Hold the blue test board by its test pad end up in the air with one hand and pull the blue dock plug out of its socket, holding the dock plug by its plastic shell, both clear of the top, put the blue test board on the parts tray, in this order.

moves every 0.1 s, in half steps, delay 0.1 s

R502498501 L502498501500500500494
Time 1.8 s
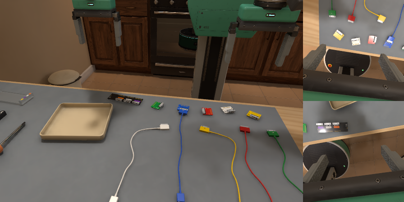C534 R458549407500600500402500517110e415508489 L561549370500600500402500518110e654504366

R511502499 L493498499503500500500
R525508495500502500493 L480498496510500498487
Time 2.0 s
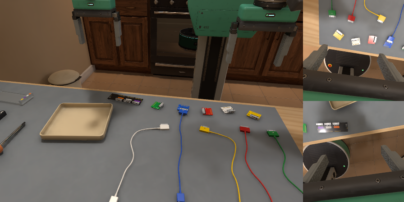C534 R458549407500600500402500517110e415508489 L561549370500600501402500518104e654504366

R547518487 L459500490520500498500
R568526478500504500494 L437502484529498496486
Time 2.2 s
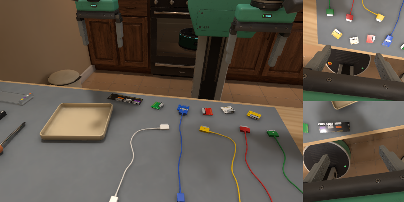C534 R462551406500600500402500518103e415508488 L558549369501600505402500518091e652505366

R581532474500506500500 L424502481534498494500
R590536473500506500494 L420500480536500494485
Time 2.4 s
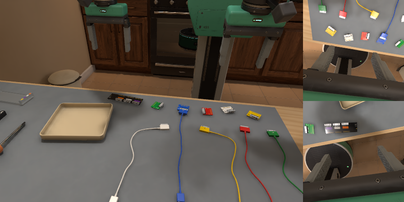C534 R471555403500600500402500520097e416507477 L549550366504598520401500517077e639508365

R593536473500506500500 L419498479536500494500e386510506
R595534473498506499494 L419498479536498494488e384492515
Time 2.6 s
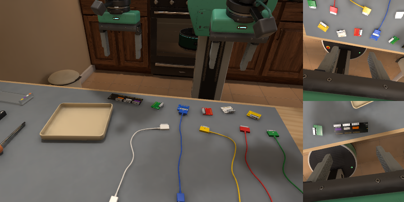C534 R479558401500600500402500522091e416508472 L542550365505595531401500517062e633509365

R593534473498504499500e526500402 L420498480535498495500e379494524
R593536473500504500494 L423496480532498496495e371508533
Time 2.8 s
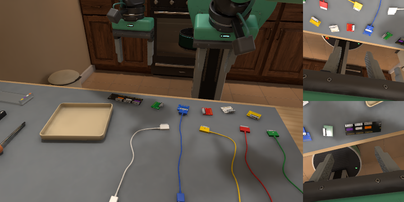C534 R489562397500600500403500524085e418508462 L533550362508590543401501516049e621508366

R592534470500506500500 L437494484527500496500e380510538
R594538471500506500495 L456498490520500498500e407510537
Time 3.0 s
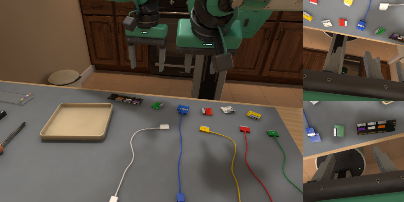C534 R500567393499600501404499526079e424508446 L523549360510582556401500516044e602509372

R593536473498506499500 L478496495
R593538473498506499496 L496500499503500500500
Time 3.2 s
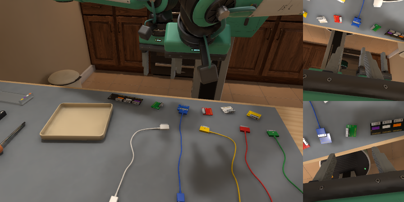C534 R508570391499600501404499528074e427509440 L521549359510580559401500516044e598509373

R584540474
R569550479498504499500
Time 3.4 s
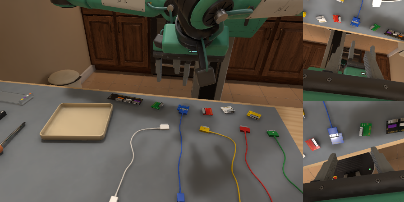C534 R517574388500600500405500530070e432511431 L520549359510579560401500516044e595509374

R544552487
R519542495
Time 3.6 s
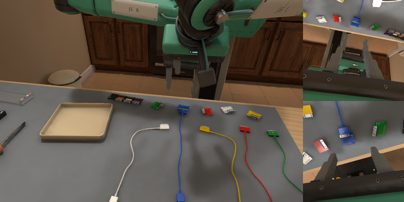C534 R524580386500600500405500531070e438515424 L521549359510580560401500516044e595509375

R507526501
L502498504
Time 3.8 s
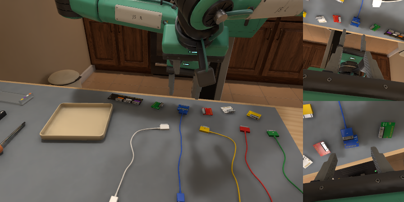C534 R525585385500600500405500531070e440517422 L520549359510580560401500516044e595509374

hold
L503498503
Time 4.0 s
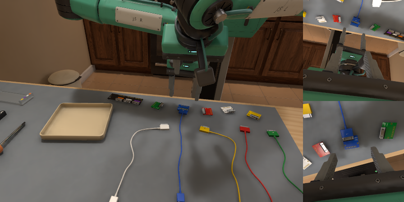C534 R525585385500600500405500531070e440518422 L520549359510580560401500516044e595509375

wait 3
R503496503 L506496505
hold
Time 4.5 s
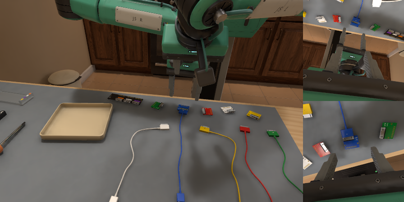C534 R525585385500600500405500531070e440518422 L520549359510580560401500516044e595509375

hold
hold
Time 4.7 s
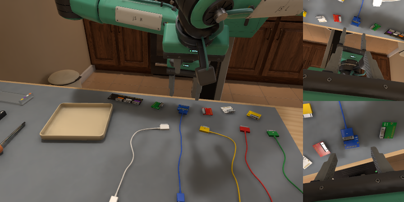C534 R525585386500600500405500531070e440518422 L521549359510580560401500516044e596509374

R503510500500500503480
R504522498
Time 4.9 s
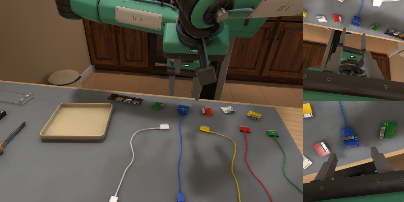C534 R525585386500600500405500531070e440518422 L521549359510580560401500516044e596509374

R504530498 L503498503
R503528500
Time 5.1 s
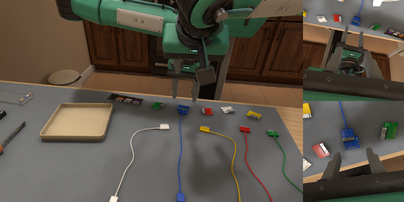C534 R526588385499600500405499531050e441520420 L521549359510580560401500516044e596509374

R503524503e503506497
R502518501e503502497
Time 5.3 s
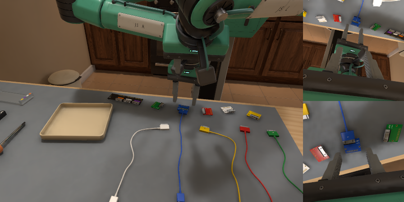C534 R526591385499600500405499531050e441521420 L521549359510580560401500516044e596509374

R503512500e501506498
R502508501
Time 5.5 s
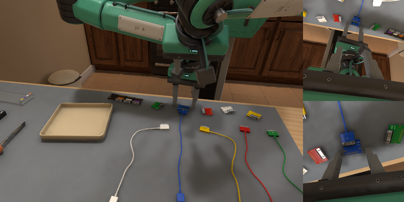C534 R526593385499600500405499531050e441521420 L521549359510580560401500516044e596510374

R502504501
hold
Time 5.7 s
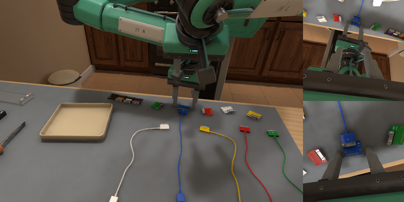C534 R526594385499600500405499531050e442522420 L521549359510580560401500516044e596510374

R502498501500500500460
R502498501500500500460
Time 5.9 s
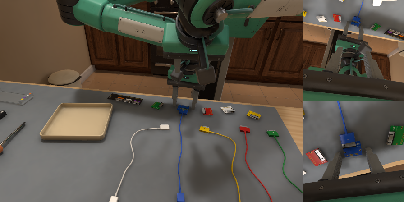C534 R526594385499600500405499531050e442522420 L521549359510580560401500516044e596510374

R502498501500500500464
hold
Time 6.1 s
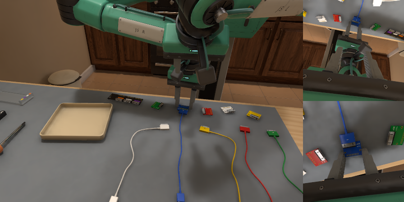C534 R526594385500600500405500531034e441522420 L521549359510580560401500516044e596510374

R502496501 L502500504
R502482501 L505508509
R502464501499498502500 L507518516
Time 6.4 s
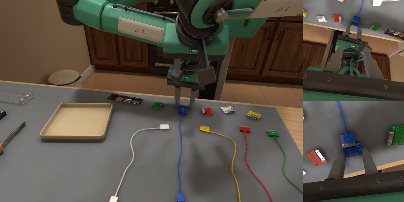C534 R526594385500600500405500531034e441522420 L521549359510580560401500516044e596510374

R501448496493494502500 L507524519499498502500
R498438490490490502500 L506526521
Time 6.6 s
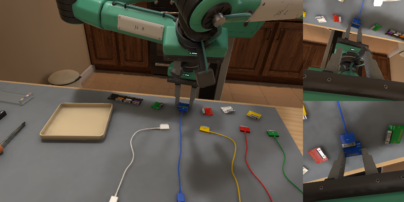C534 R526591385499600500405499531034e441520420 L521551361510580560401500516044e598511373

R494428482483486504500 L508528522
R491426480481482505500 L508530522e512514495
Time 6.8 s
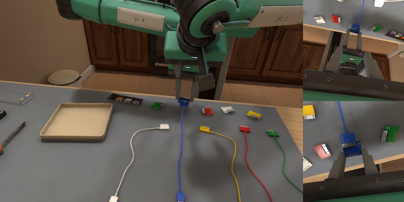C534 R525584384499600496404500527034e440517421 L521554363509580559401500516044e600513372

R494438482483484504500e492462506 L506526521e508514496
R497456487487488503500 L506518518e507514498
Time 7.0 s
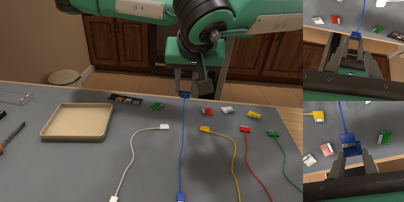C534 R524577381498599489402500521034e439513422 L522558365509580559401500516044e602515372

R499476494493494502500 L505510509
hold
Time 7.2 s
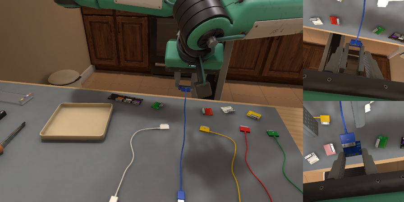C534 R524572380497599484401500517034e439510422 L522560367509580559401500516044e603516371

hold
hold
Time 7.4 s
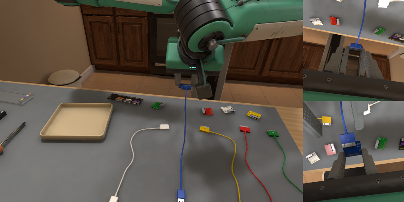C534 R523571380497599483401500516034e439509422 L523561367509580559401500515044e604517371

L500510516
L498522527501500498500
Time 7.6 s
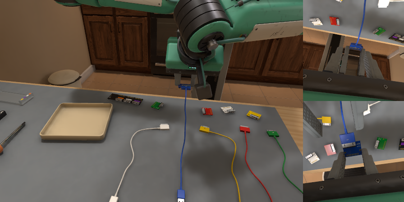C534 R523571380497599483401500516034e439509422 L522561367509580559401500515044e604517371

L499528530
L500526526
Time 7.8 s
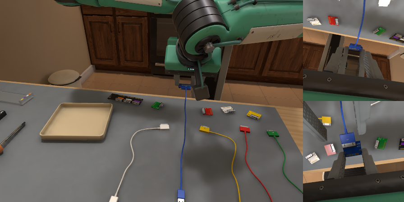C534 R523571380497599483401500516034e439509422 L522563369509580560401500516044e604518371

L503520518502500501500
L505512512
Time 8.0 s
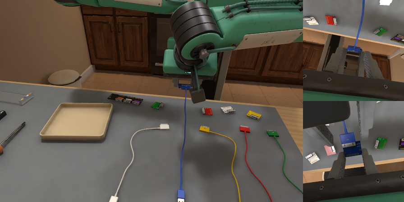C534 R523571380497599483401500516034e439509422 L522566372510579560401500516044e605521371

hold
hold
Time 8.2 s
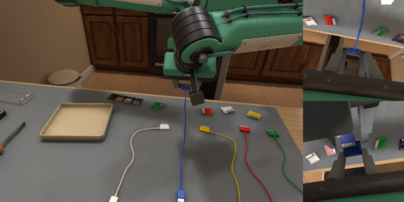C534 R523571380497599483401500516034e439509422 L522567373509579560401500516044e605522371

hold
L502498501500500500460
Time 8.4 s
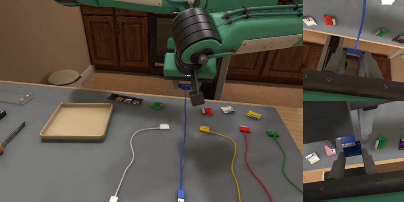C534 R523571380497599483401500516034e439509422 L522568373509579560401500516044e606522371

L502498501500500500460
L503498503499500502460
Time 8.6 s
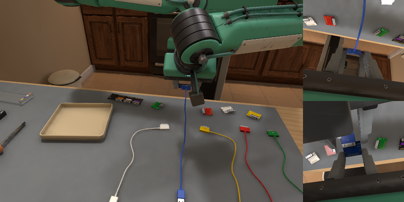C534 R523571380497599483401500516034e439509422 L522568373509579560401500516033e605522371

L503498503499500502475
hold
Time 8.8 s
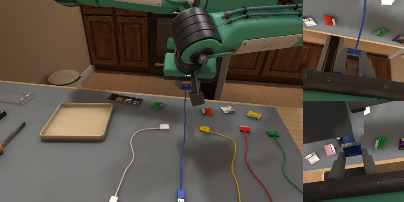C534 R523571380497599483401499516034e439509422 L522568373509579560401500516025e606522371

hold
L501498498
L499496492
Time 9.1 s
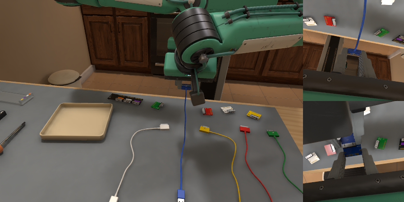C534 R523571380497599483401499516034e439509422 L522568373509579560401500515025e606522371

L500496484
L499494479
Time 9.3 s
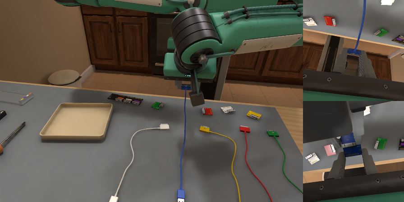C534 R523571379496598482401499516034e439509422 L522568372510579561401500516025e604522371

L499494476
L498494477
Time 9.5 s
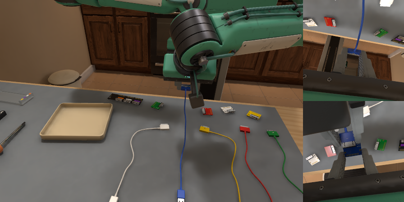C534 R523571379497598482401499516034e439509422 L522567371510579561401500516025e604522372

L499496489
hold
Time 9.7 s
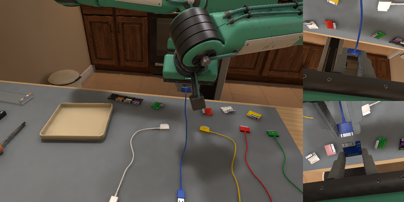C534 R523571380497599483401500516034e439509422 L521567368509579560401500516025e603521372

hold
hold
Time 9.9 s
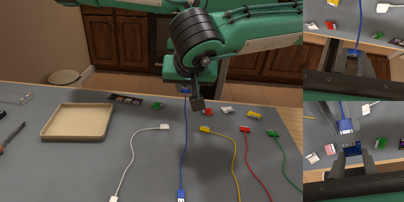C534 R523571380497599483401500516034e439509422 L521567368509579560401500516025e602521372

R483498504 L502512501
R462498508 L502526501
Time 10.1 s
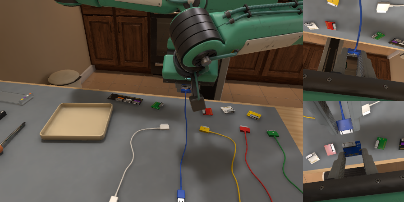C534 R523571380497599483401500516034e439509422 L521567368509579560401499516025e602521372

R434498513503500500500 L503538505e493514502
R413498517 L504540508
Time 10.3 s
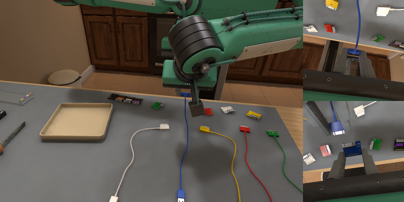C534 R518571380497599483401500516034e436509426 L521571368509579560401499516025e602522372

R398498517506500499500 L505538512500502500500
R395500514506500499500 L506538518
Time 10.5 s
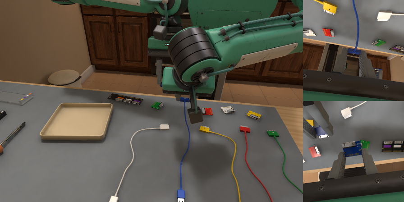C534 R508571382497599485401500516034e430510434 L521575368509579560401500516025e602524372

R393504507506500499500e458500588 L506536524498504499500
R392506501504500501500e465498580 L508534525
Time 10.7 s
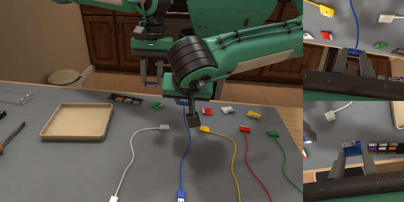C534 R496571383498599487401500516034e424510445 L522579370510579560401500517025e602526373

R393506494506500499500e473500566 L508532528499504502500
R395510486507500501500e482506550 L508532528
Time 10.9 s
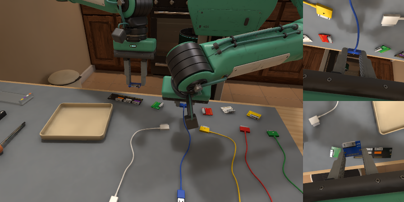C534 R484572383498599489401500515034e421510454 L522583373511580559402500518025e603528373

R397514474507500501500e490504531 L507530529500504500500
R402518465507500501500e495502512 L507530529
